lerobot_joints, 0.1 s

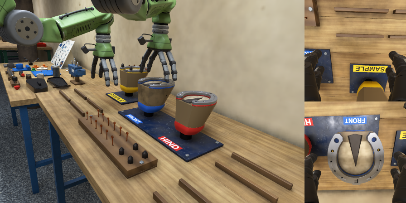R joints -32 36 25 37 137 124 79, 566 102 175, -2 -1 -100, 1 100 -1, 126, tips 19 -80 143, 18 81 143, -18 81 143, -18 -80 143. L joints 15 -20 52 75 52 -137 -53, 434 294 125, 0 0 -100, 0 100 0, 126, tips 19 73 147, 18 -73 147, -18 -73 147, -18 73 147. Torso joints 816. Base. Camera 58 -527 346, 58 74 -33, 80 -60 6
{"right_j1.pos": -31.6, "right_j2.pos": 36.3, "right_j3.pos": 25.0, "right_j4.pos": 37.2, "right_j5.pos": 137.3, "right_j6.pos": 123.5, "right_j7.pos": 79.1, "right_grip.pos": 100, "right_thumb_x.pos": 18.6, "right_thumb_y.pos": -80.2, "right_thumb_z.pos": 143.5, "right_index_x.pos": 18.4, "right_index_y.pos": 80.8, "right_index_z.pos": 142.9, "right_middle_x.pos": -18.4, "right_middle_y.pos": 80.7, "right_middle_z.pos": 142.9, "right_ring_x.pos": -18.4, "right_ring_y.pos": -80.3, "right_ring_z.pos": 143.0, "left_j1.pos": 15.2, "left_j2.pos": -20.1, "left_j3.pos": 52.2, "left_j4.pos": 75.3, "left_j5.pos": 51.9, "left_j6.pos": -137.1, "left_j7.pos": -53.3, "left_grip.pos": 100, "left_thumb_x.pos": 18.8, "left_thumb_y.pos": 73.0, "left_thumb_z.pos": 146.9, "left_index_x.pos": 18.4, "left_index_y.pos": -73.0, "left_index_z.pos": 146.6, "left_middle_x.pos": -18.4, "left_middle_y.pos": -73.1, "left_middle_z.pos": 146.8, "left_ring_x.pos": -18.4, "left_ring_y.pos": 73.4, "left_ring_z.pos": 146.8, "t1.pos": 816.2, "forward.pos": 0.0, "left.pos": 0.0, "turn_left.pos": 0.0}

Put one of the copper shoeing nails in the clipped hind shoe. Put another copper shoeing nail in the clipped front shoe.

{"right_j1.pos": -31.3, "right_j2.pos": 27.0, "right_j3.pos": 33.0, "right_j4.pos": 42.5, "right_j5.pos": 133.4, "right_j6.pos": 129.7, "right_j7.pos": 74.9, "right_grip.pos": 97, "right_thumb_x.pos": 18.6, "right_thumb_y.pos": -67.2, "right_thumb_z.pos": 146.5, "right_index_x.pos": 18.4, "right_index_y.pos": 67.8, "right_index_z.pos": 146.9, "right_middle_x.pos": -18.4, "right_middle_y.pos": 68.7, "right_middle_z.pos": 146.9, "right_ring_x.pos": -18.4, "right_ring_y.pos": -68.3, "right_ring_z.pos": 147.0, "left_j1.pos": 11.7, "left_j2.pos": -23.8, "left_j3.pos": 54.1, "left_j4.pos": 77.3, "left_j5.pos": 52.1, "left_j6.pos": -137.3, "left_j7.pos": -49.6, "left_grip.pos": 87, "left_thumb_x.pos": 18.8, "left_thumb_y.pos": 62.0, "left_thumb_z.pos": 146.9, "left_index_x.pos": 18.4, "left_index_y.pos": -60.9, "left_index_z.pos": 146.6, "left_middle_x.pos": -18.4, "left_middle_y.pos": -62.1, "left_middle_z.pos": 146.9, "left_ring_x.pos": -18.4, "left_ring_y.pos": 62.4, "left_ring_z.pos": 146.8, "t1.pos": 816.2, "forward.pos": 0.0, "left.pos": 0.0, "turn_left.pos": 0.0}
